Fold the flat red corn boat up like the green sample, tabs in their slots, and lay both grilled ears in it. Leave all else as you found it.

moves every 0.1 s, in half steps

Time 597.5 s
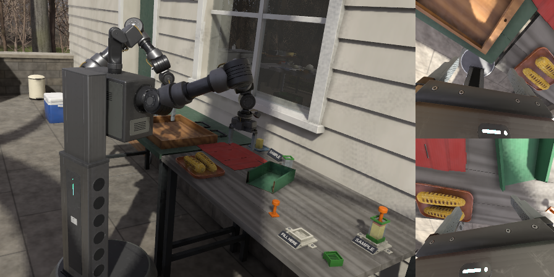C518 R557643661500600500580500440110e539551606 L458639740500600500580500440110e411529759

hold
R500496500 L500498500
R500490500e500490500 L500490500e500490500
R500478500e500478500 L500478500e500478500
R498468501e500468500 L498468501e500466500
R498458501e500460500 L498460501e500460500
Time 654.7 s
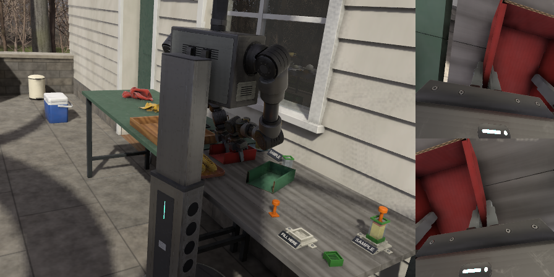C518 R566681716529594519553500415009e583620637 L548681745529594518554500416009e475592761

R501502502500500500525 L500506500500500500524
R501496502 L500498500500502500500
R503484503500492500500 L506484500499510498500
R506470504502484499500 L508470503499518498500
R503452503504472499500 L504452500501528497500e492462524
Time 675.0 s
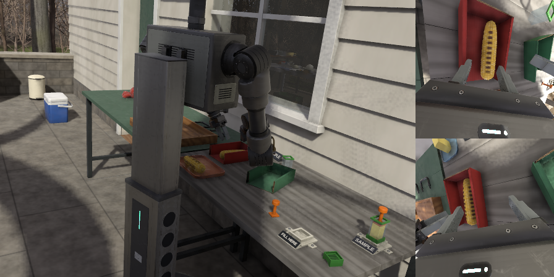C518 R571657702509583556555542428102e569625597 L543659731548585478534459415057e451580745

R472512566497490503500 L466496468504538499500
R470510567497490503500 L465500458506538498500
R469510565497488503500 L465502451506540498500
R472514562495490504500 L463502452506540498500
R478532545490498495500 L463502452506540498500
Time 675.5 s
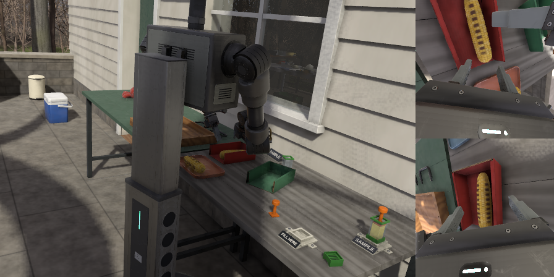C518 R564660718502584554559542431102e567619614 L535658723542585468506462408057e448577747

R486550526482506487500 L461502455506538498500
R493558509482508486500 L463502454506538498500
R497554503487506488500 L463502452506538498500
R501548497493504492500 L463502452506540498500
R502538499496504495500 L463502454506540498500
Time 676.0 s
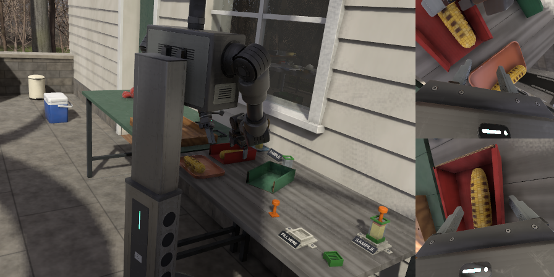C518 R562672723512590543560528425102e566613624 L525659711531586460473467409057e447576747

R499528498497502499500 L463502454506538498500
R499520498500500500460 L463502454506538498500e510494503
R503512497500500500460 L461502455506538498500
R502506495500500500460 L464502456506538498500
R502502495500500500460 L461502455506538498500
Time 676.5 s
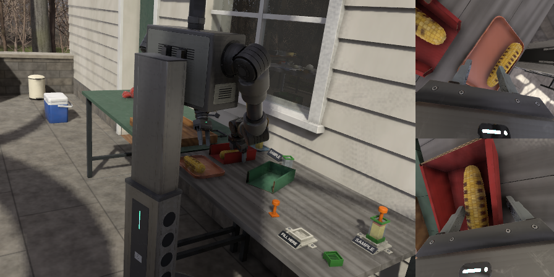C518 R562678722513590541559526424084e566613625 L515659698517588456441473424057e449576747

R504502494 L461502455506540498500
R502500495 L462502457506540498500
L463504458506538498500
R501502497 L469502463506534498500
R501502497500500500512 L473502468504528500500
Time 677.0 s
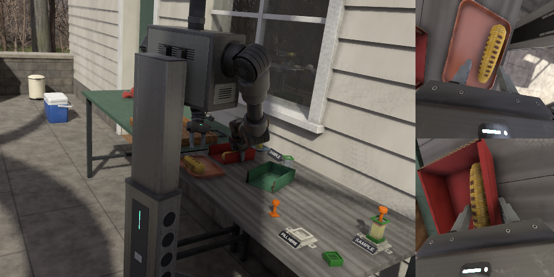C518 R562678722513590541559526424060e566614624 L505660688505590457419478446057e453577746

L484500480504518499500
L492500490502508499500
L497500497
hold
hold
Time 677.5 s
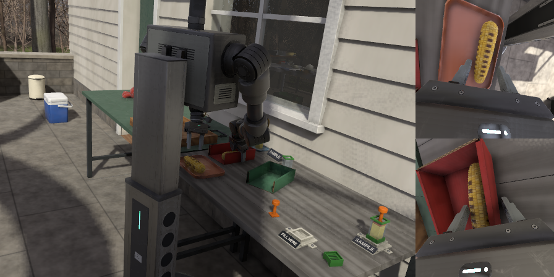C518 R563679721513590541559526424072e566614624 L503660685501591458414479453057e454578746

hold
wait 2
R500470500503498503500 L502524489500498500500
R501442497507496506500e515512477 L502548478500496500500
R516426485512500508500e521520460 L502554471
R531432469514504508500 L502544476
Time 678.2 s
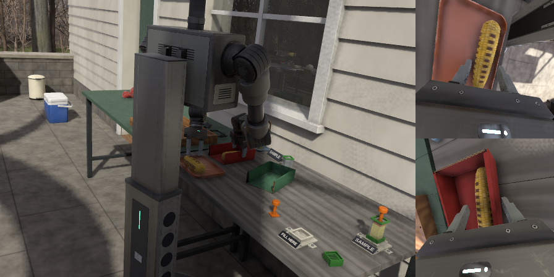C518 R563671721510589544560530426072e569616619 L503666682502591458415479451057e455583743

R543446456513508506500 L504538481
R547460450511510502500 L502538482e510520488
R552468450511510500500 L501532485
R556470449510508498500 L500524489500500500496
R561474447510506498500 L500516494
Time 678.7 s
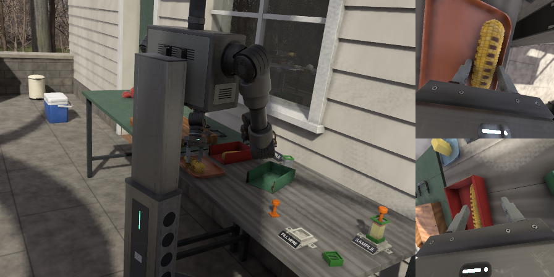C518 R575658709512584554553540425072e572622604 L504676678502591458415479451055e457588740

R563476446509504496500 L500508496500500500496
R559478452509504495500 L499502496500500500496
R547482461507504495500e515506460 L499500498500500500496
R531490475e510502475 L500500500500500500496
R517494487e505500490
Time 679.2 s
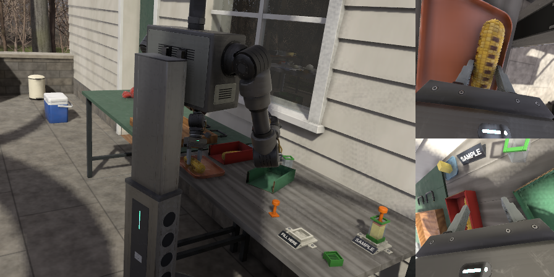C518 R588654698516580558552544427072e574625592 L504677677502591458415479451048e457589740

R505498496e502500495 L500500500500500500496
R502500499500500500500e501502497
L500500500500500500506
hold
hold
L501478502
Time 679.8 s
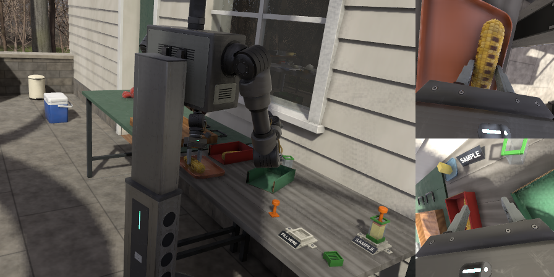C518 R589653697516580559552544427072e575625592 L504677677502591458415479451046e458589740

L504452505500498500506
L518428519498486501500
L531422535496472501500
L539436545494462500500
L539458545494460500500
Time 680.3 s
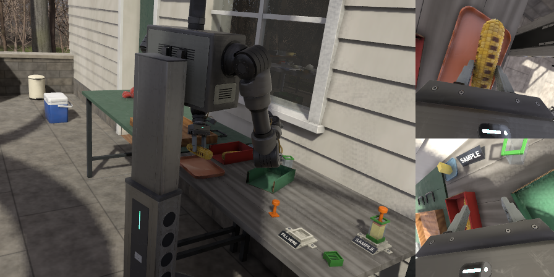C518 R589653697516580559552544427072e575625592 L510661684510590457427477436046e454581745

L538476543494460500500
L538484543494460502500
L539490545494460502500
L539490545494460500500
L539492547496460500500
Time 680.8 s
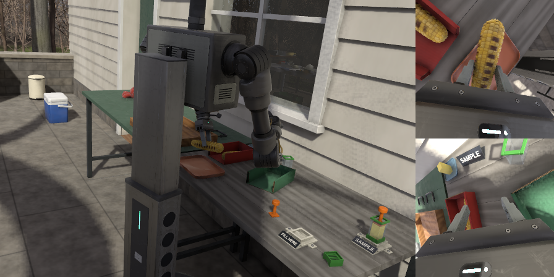C518 R589653697516580558552544427072e575625592 L520658696524588458454472416046e449578746

L539492547496460500500e491492504
L540494549496460501500
L540494549494460500500
L542496548494460500500
L540498549494460500500
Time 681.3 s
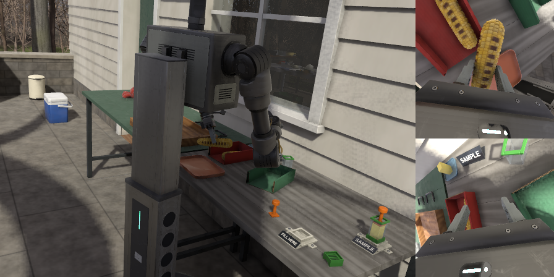C518 R589653697516580558552544427072e575625592 L530657708537586465486468406046e447577746

L542500548496460501500
L543502550496460501500
L543502552494458500500
L543504552494458500500
L541504551494460500500
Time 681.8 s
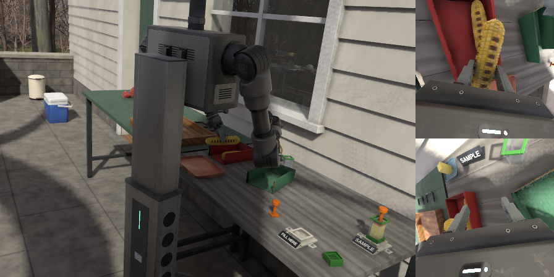C518 R589653697516580558552544427072e575625592 L541658721547585475520463409046e449580745

L543504550496460501500e520506497
L541504553496460501500e523504498
L541504551496460501500e524506495
L537504546496464500500e519508495
L529502536496472500500
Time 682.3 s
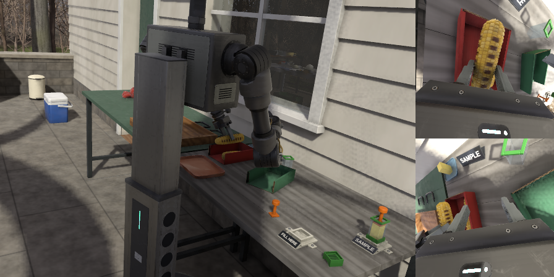C518 R589653697516580558552544427072e575625591 L550659732551585487547460421046e455582744

L517502521498482501500
L509500512
hold
hold
hold
L498498501499498498500
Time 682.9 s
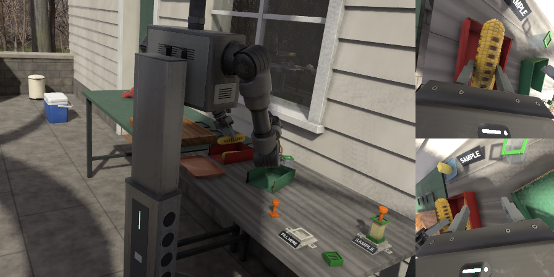C518 R589653697516580558552544427072e575625591 L553660736552585491553460425046e457582744

L498500501502498499500
L499512496511500507500
L496526491521500516500
L498534488527500520500
L496534489527500520500
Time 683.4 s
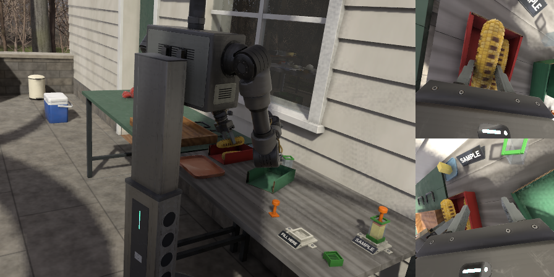C518 R589653697516580558552544427072e575625591 L552665734544590504557476421046e461584742

L497532493523500517500
L496534495520500514500
L497536497518500513500
L497536499515500511500
L500530500509500507500
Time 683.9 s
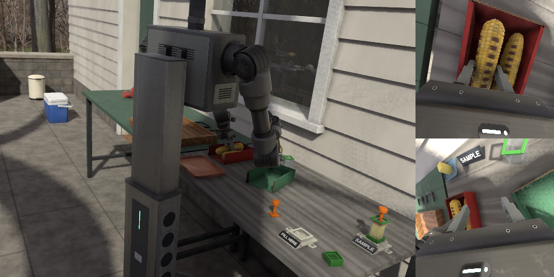C518 R589653697516580558552544427072e575625592 L551674734533593518558495419046e470588738

L500522500505500502500
L500514500
L497508499500500500510
L498504501500500500506
L500500500
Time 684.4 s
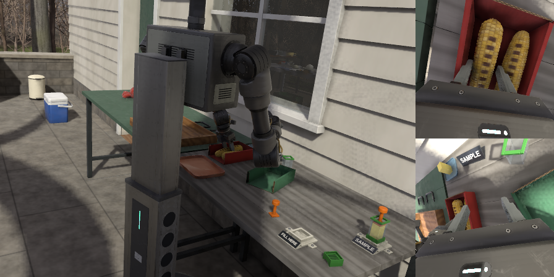C518 R589653697516580558552544427072e575625591 L551677734532593519558497419053e472590737

hold
hold
hold
L500486500e503488507
L502472499497500499500
L504460499491500493500
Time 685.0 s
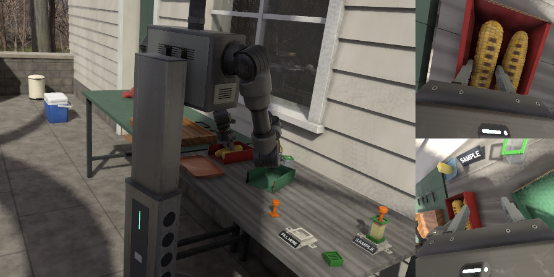C518 R589653697516580558552544427072e575625591 L551675734532593519558497419050e472588738

L505456496482500487500
R497498499 L505456496476500481500
L504458500473500478500
L494464519475500479500
L484464542481500484500
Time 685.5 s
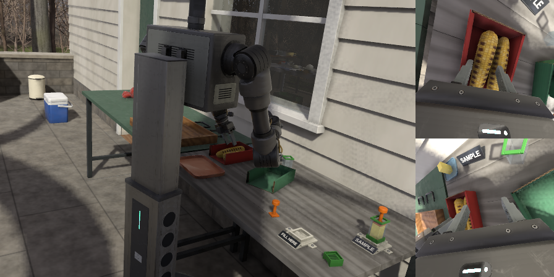C518 R589653697516580559552544427072e575625591 L552665734545589502556473422052e461585742

L473470566489498487500
L465474582493498488500
L459478588496498489500e448472515
L457476589496498489500e454470515
L459476588496498491500e462472512
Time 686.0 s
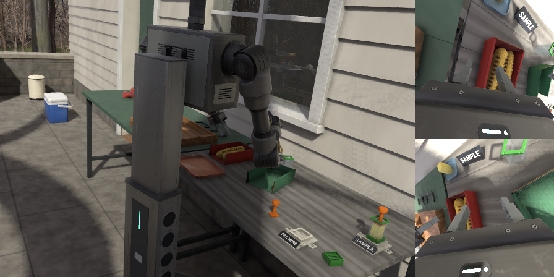C518 R589653697516580558552544427072e575625591 L543658754555584496554462425052e448578746

L460478586496496491500e467478508
L465480577496496491500
L470484563499498492500
L483488541
L491494521499500498500
